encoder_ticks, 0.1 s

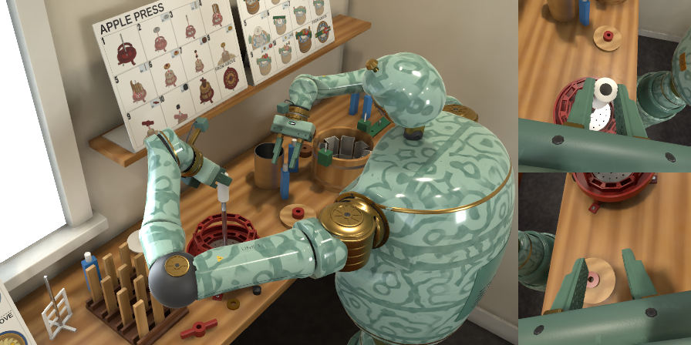R joints 91 46 -87 103 -82 75 -77, 442 -86 184, -17 64 -75, 96 27 1, 41. L joints 97 66 -76 112 -77 86 -74, 418 187 299, -4 -70 -71, -100 7 -1, 23. Torso joints 347. Base. Camera -287 916 1057, 51 -63 -59, -77 -63 1
3078,2569,1060,3224,1111,2901,1170,41,3154,2799,1186,3319,1176,3030,1206,23,347,0,0,2048

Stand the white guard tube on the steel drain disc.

3078,2570,1060,3225,1111,2901,1170,41,3082,2814,1165,3341,1162,2958,1189,14,347,0,0,2048
